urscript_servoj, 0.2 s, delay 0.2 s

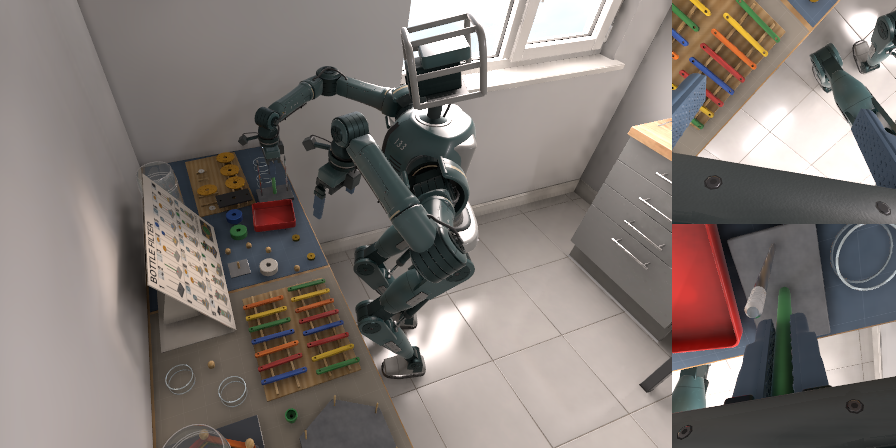R joints 97 29 -98 85 -84 86 37, 516 -130 111, 1 0 -100, 31 -95 0, 12. L joints 152 72 -108 120 -53 106 14, 300 287 340, 13 -11 -99, -64 -77 0, 110. Torso joints 331. Base. Camera 307 1041 979, -1 -72 -69, -100 0 2
servoj([1.6888, 0.5140, -1.7088, 1.4854, -1.4679, 1.4939, 0.6459]) # right
rq_move(228) # right
servoj([2.6533, 1.2531, -1.8792, 2.1017, -0.9304, 1.8465, 0.2481]) # left
rq_move(0) # left
set_torso([0.331])
set_base([0.000, 0.000, 0.0000])

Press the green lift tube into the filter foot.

servoj([1.6542, 0.5062, -1.7281, 1.4730, -1.4815, 1.4691, 0.6410]) # right
rq_move(255) # right
servoj([2.6490, 1.2445, -1.8813, 2.0911, -0.9315, 1.8450, 0.2436]) # left
set_torso([0.330])
set_base([0.000, 0.000, 0.0001])
